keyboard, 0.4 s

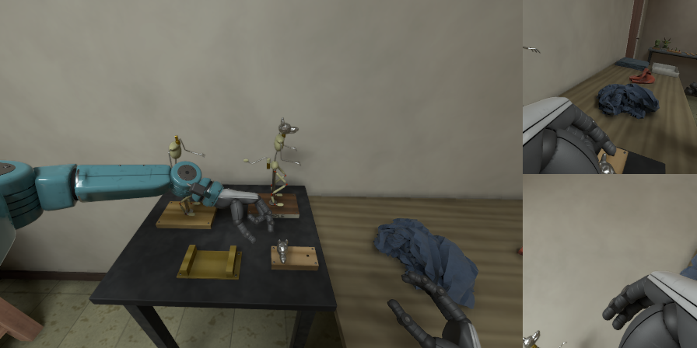R 254 364 174, -62 -25 74, 77 -8 63, 54, tips 15 13 125, 22 82 126, 4 82 126. L 0 377 321, 47 66 -59, -80 3 -60, 22, tips 15 -21 124, 16 -73 125, 6 -44 74. Base. Head 18 33. Camera 1389, 0 54 84, 100 0 0

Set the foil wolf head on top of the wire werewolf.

L> d44 f24 w15 e16 j1 z6 thumb 0 3 0 index -1 -2 0
